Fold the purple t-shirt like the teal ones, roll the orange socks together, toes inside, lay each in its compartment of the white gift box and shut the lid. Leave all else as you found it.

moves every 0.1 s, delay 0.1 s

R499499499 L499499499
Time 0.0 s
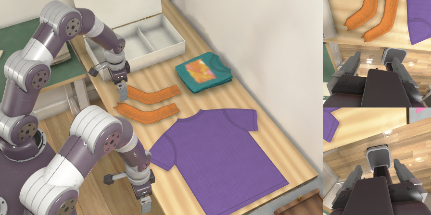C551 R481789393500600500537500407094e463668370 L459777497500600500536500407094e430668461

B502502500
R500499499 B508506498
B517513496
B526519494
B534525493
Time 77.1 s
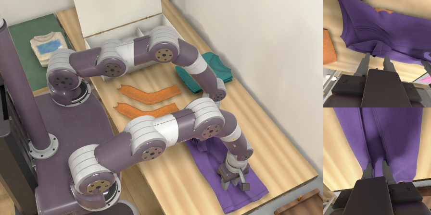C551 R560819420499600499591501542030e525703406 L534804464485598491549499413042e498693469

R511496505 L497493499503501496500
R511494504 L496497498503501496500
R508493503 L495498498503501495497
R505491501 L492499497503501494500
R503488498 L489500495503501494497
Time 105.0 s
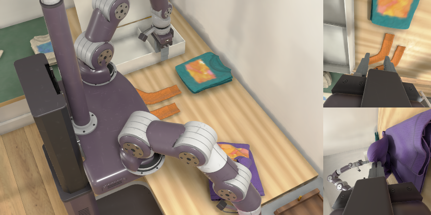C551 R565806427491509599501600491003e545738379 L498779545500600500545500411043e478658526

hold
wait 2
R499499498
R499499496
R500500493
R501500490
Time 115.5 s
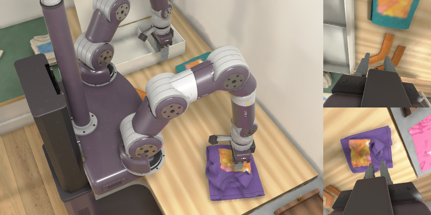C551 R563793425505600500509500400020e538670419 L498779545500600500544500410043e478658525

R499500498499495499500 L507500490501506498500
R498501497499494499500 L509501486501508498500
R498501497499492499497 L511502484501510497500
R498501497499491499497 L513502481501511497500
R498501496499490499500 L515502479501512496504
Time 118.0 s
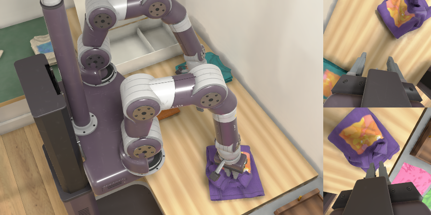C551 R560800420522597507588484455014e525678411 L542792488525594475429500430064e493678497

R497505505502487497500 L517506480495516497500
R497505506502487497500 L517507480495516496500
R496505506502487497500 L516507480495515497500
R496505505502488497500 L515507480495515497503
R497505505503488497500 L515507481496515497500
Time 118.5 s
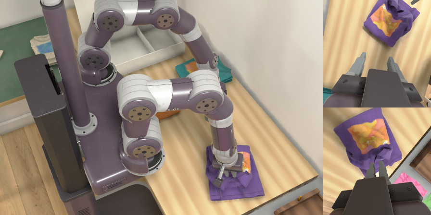C551 R559803423524596516596479480014e523683410 L552796476519590460411499455064e501689495

R497505506503489498500 L515507481496514498503
R497504506502490498500 L514508482496513498500
R497503505502491498500 L513508483495512498500
R496503504502493498500 L512508484496510499500
R497502503501494499500 L512508485497509499500
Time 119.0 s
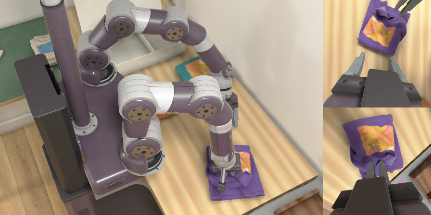C551 R558806425524594524597476496014e523685409 L559800467512587451403500476069e507698493

R498501502501496499500e507500500 L510508486497508499500
R498501502501497500500 L508509488497506499500
L507509490498504499500
L505509490499503499500
L503509491
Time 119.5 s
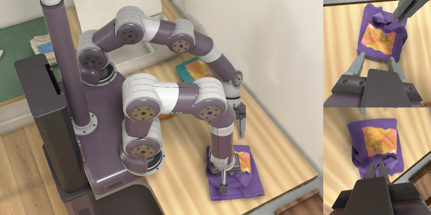C551 R557807426523593528597475502014e526686408 L564806459505584446401499489069e513708491

L501511492
L501512493
L500514493
L499514493
L499514493
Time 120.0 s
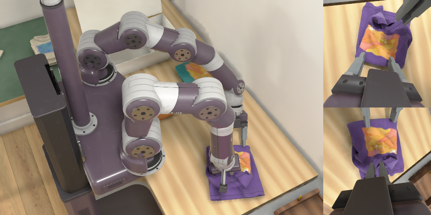C551 R557807426523593528597475502014e526686408 L566812455505584446400500491069e514715488

L499512494
L498511495
L498507497
L499505498
hold
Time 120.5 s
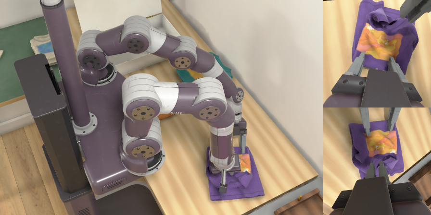C551 R557807426523593528597475502014e526686408 L566819452505584446400500491069e515720486

hold
R499499500
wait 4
R498499501
hold
hold
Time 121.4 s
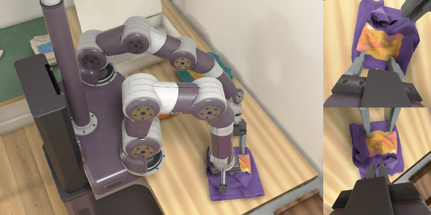C551 R557807426523593527597475502014e526686408 L566819452505584446400500491069e515721486

hold
R499503500499500499500
R499508500498500499500
R500513500497500499500e505512503
R500517499497500500500
R500517498497500500500
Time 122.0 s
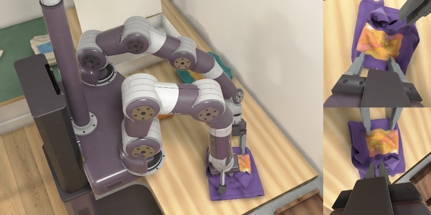C551 R557810426524594525597475503014e526689409 L566819452505584446400500491069e515721486

R500514498
R502510498
R505506499e509506500
R509503499e512503501
R511502499e512502501
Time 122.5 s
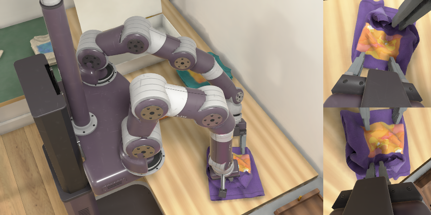C551 R559817425524594523597475503014e529696410 L566819452505584446400500491069e515721486

R511501499e510502500
R510499499e508502500
R510499498e507502499
R511499498e508502499
R511499498e509502499
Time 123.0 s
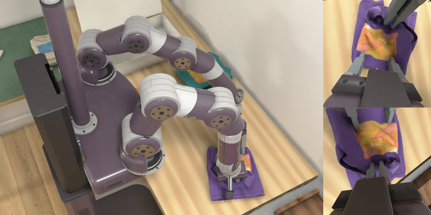C551 R565818425524594523597475503014e534697409 L566819452505584446400500491069e515721486

R511499498
R510499497
R510499497
R510499497
R510499497
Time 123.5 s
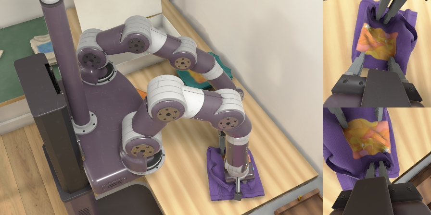C551 R571818423524594523597475503014e540697408 L566819452505584446400500491069e515721486

R510499497
R510499497
R510499496
R509499496
R509499496
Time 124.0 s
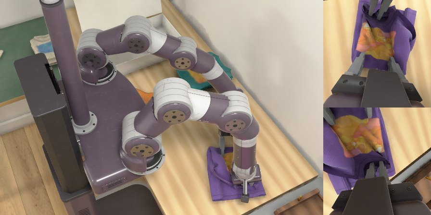C551 R577819421524594523597475503014e544697407 L566819452505584446400500491069e515721486

R510499496
R509499496
R509500496
R509499496
R508498496
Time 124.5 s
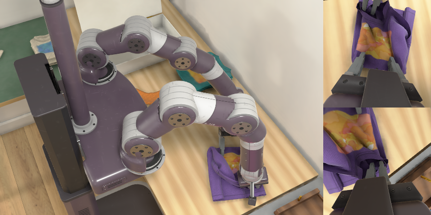C551 R582819419524594523597475503014e548698405 L566819452505584446400500491069e515721486

R508496495
R509494495
R508491496
R506488498
R500486500
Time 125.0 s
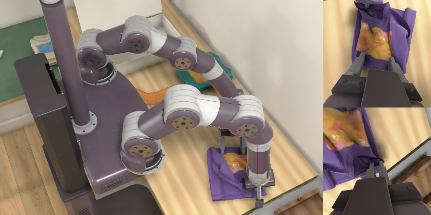C551 R587817417524594523597475503014e551696403 L566819452505584446400500491069e515721486

R494483503500500502500
R489480506501499504500
R486478508501499505500
R483478510501499505500
R480480511502498505500
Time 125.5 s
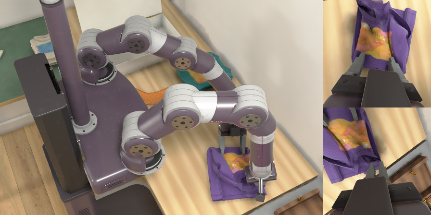C551 R584807418520595524598479504014e551687404 L566819452505584446400500491069e515721486

R479484511502498505500
R478489511502499505500
R477495511502499504500
R474498512503499503500
R470499513503499502500
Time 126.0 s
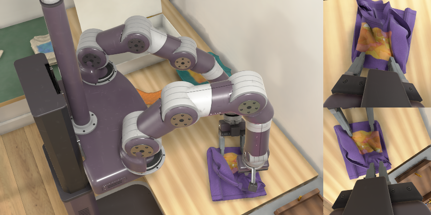C551 R574800424511596527599487505014e548678407 L566819452505584446400500491069e515721486

R468499513503499502500
R467499512503499502500
R467500512503500502500
R470500511503500502500
R474499510503499502500
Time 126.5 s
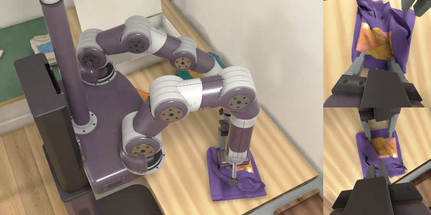C551 R556800431508594532599490505014e540678411 L566819452505584446400500491069e515721486

R480499508
R487499505501500501500
R493499502
hold
hold
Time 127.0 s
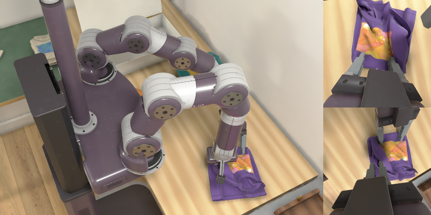C551 R549800433506594535599492506014e538677412 L566819452505584446400500491069e515721486

hold
R499500500500498500500
R499500499499497500503
R501500498498495500500
R502500498496492500504
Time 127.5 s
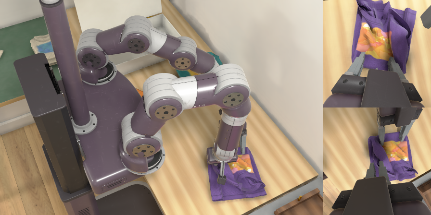C551 R549801433505594534599492509017e539678412 L566819452505584446400500491069e515721486

R502501496495490500500
R503501495495488500503
R503501494494487500500
R504502494493486499503
R504502494493484499500
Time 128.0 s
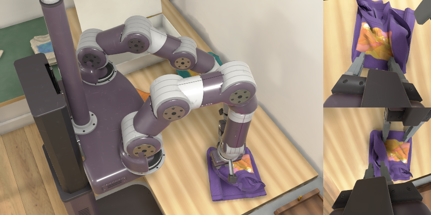C551 R551802430498597524594494533024e543677414 L566819452505584446400500491069e515721486

R504502494493484499503
R504503494493484498500
R504503494493484497500
R504503494493484497500
R504503494494485497505
